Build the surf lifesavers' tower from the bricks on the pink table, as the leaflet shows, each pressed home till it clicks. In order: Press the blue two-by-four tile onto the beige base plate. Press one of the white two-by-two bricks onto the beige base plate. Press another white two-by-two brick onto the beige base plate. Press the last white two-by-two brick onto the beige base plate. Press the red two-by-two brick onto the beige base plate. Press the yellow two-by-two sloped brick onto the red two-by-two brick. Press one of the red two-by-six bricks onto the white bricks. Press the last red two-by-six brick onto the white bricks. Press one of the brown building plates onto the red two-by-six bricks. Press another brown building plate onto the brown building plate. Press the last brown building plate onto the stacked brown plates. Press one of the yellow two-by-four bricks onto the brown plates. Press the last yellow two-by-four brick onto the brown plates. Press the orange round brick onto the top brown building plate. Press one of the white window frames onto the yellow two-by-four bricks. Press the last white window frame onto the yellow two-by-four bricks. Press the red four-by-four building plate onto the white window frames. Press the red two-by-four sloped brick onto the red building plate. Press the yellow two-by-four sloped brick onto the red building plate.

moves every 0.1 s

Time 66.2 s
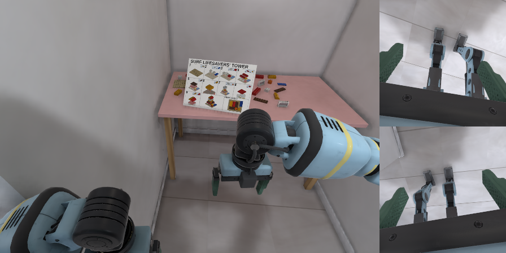C540 R531616320500600500600500504110e605569295 L467630282500600500600500503110e394597273

hold
B500499500
B499495500
B498490500
B497485500
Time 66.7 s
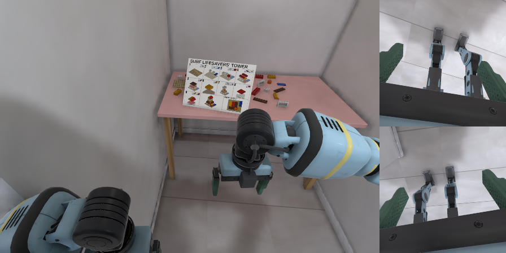C540 R532616320500600500600500504110e605569294 L467630282500600500600500503110e394597273

B496480500
B496475500
B495472500
B494469500
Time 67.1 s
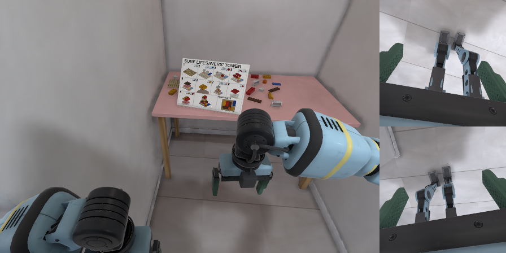C540 R531616320500600500600500504110e605569294 L467630282500600500600500503110e394597273

B494467500
B494465501
B493463501
B493462500
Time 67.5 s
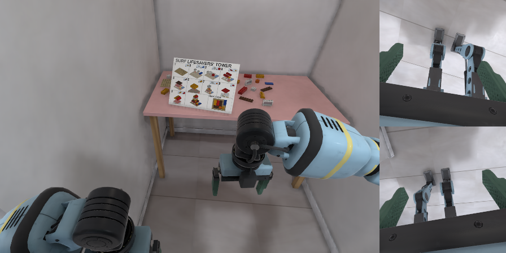C540 R531616320500600500600500504110e605569294 L467630282500600500600500503110e394597273

B493462500
B493464500
B493465500
B494467500
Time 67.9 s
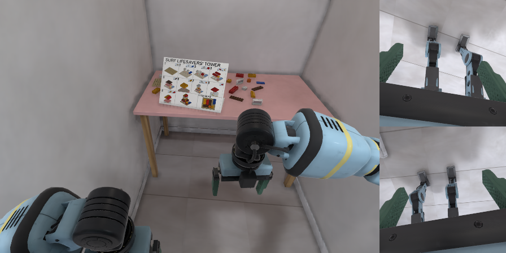C540 R531616320500600500600500504110e604569295 L467630282500600500600500503110e393597273

B494469500
B495473500
B496477500
B497481500
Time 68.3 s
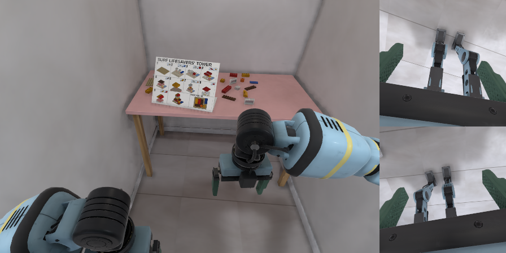C540 R531616320500600501600500504110e604569295 L467630282500600500600500503110e393597273

B497486500
B498491500
hold
B502499499
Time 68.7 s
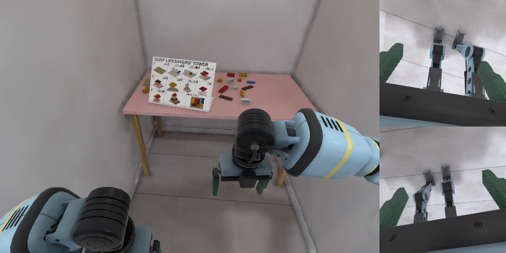C540 R531616320500600501600500504110e604569295 L467630282500600500600500503110e393597273

B508499498
B515498495
B521497492
B528495490
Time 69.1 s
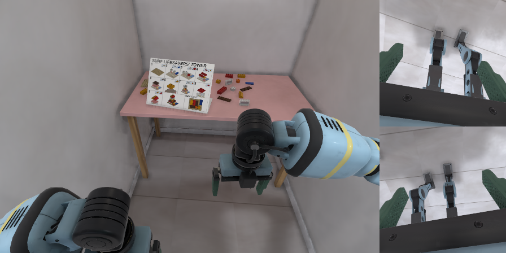C540 R531616320500600501600500504110e605569295 L467630282500600500600500503110e394597273

B534494488
B540494485
B545493483
B550492482
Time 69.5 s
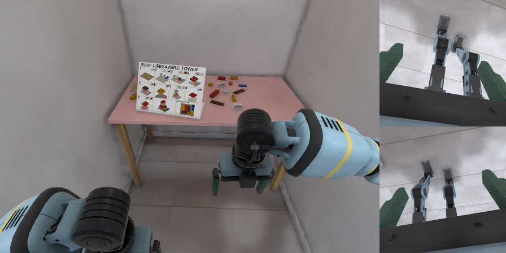C540 R531616320500600501600500504110e605569295 L467630282500600500600500503110e394597273

B555491480
B559491478
B563490477
B566489476
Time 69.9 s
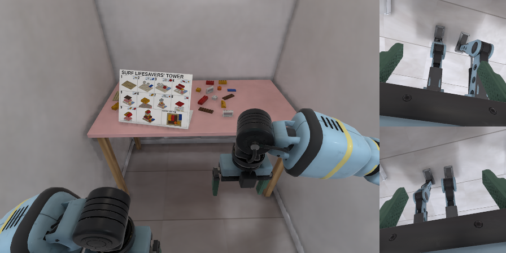C540 R531616320500600501600500504110e605569295 L467630282500600500600500503110e394597273

B568489475
B570489474
B572488474
B573488473
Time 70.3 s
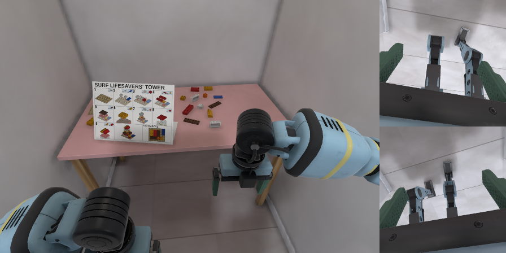C540 R531616320500600501600500504110e605569295 L467630283500600500600500503110e394597273

B572488474
B572488474
B571488474
B570489474
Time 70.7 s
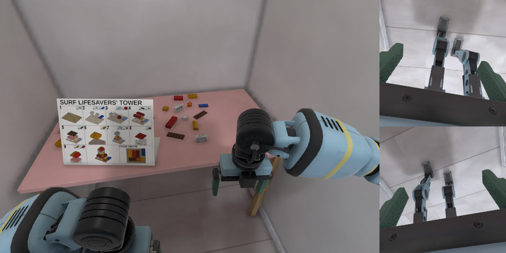C540 R531616320500600501600500504110e605569295 L467630282500600500600500503110e394597273

B568489475
B565489476
B562490477
B558491479
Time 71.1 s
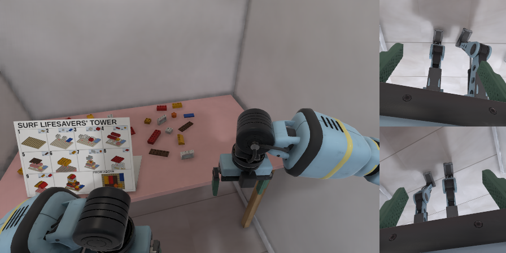C540 R531616319500600500600500504110e605569294 L467630282500600500600500503110e394597273

B554492480
B548493482
B543493484
B537494487
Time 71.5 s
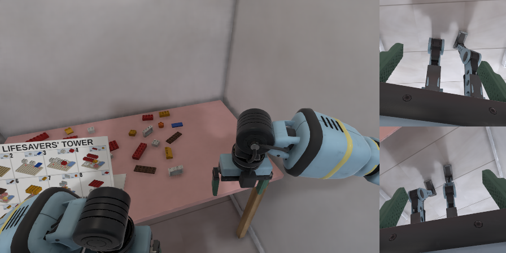C540 R531616319500600500600500504110e605569294 L467630282500600500600500503110e394597273

B532495489
B526496490
B520497492
B513498495
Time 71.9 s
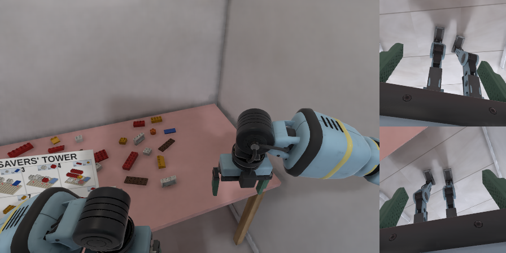C540 R531616319500600500600500504110e605569294 L467630282500600500600500503110e394597272

B506499498
hold
hold
hold
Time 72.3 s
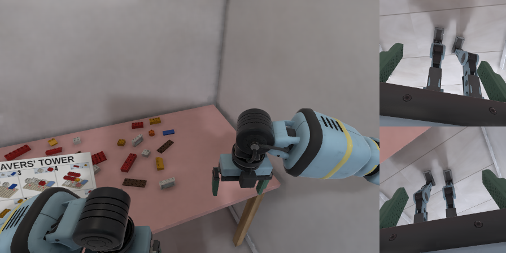C540 R531616320500600500600500504110e605569295 L467630282500600500600500503110e394597273

hold
R499497507 L500504506500499500480e497494503
R498492513 L500509512e495488507
R497486524 L500515522500498500500e495483510
